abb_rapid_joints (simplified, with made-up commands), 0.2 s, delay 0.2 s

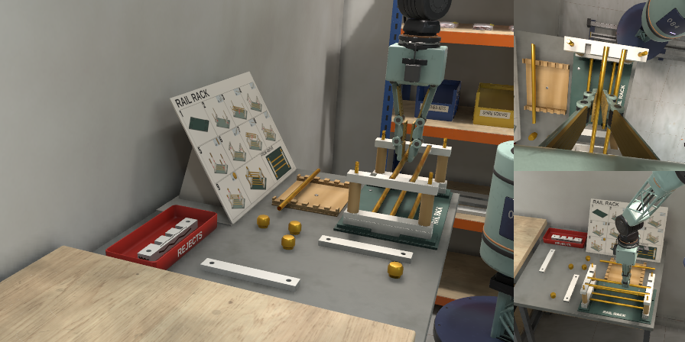R joints 19 17 131 1 32 -41, 524 -171 939, 1 0 -100, -36 93 0, 10. Torso joints 14. Base. Camera 1700 452 1316, -69 -65 -32, -69 72 3
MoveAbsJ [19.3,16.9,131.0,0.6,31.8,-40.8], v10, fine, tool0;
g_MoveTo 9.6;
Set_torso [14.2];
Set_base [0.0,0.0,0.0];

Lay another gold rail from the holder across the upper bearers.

MoveAbsJ [19.1,17.2,130.7,0.1,32.1,-40.3], v10, fine, tool0;
g_MoveTo 0.0;
Set_base [0.0,0.2,0.0];
